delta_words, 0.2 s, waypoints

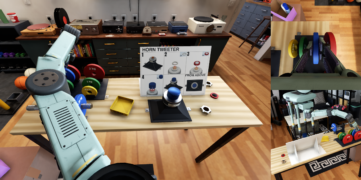R -455 403 599, -56 83 -2, -4 0 100, 16. Base. Camera 1351, 0 70 72, 100 0 0

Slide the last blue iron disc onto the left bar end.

R up 90 near 10 cw 10 close 16 B500500500
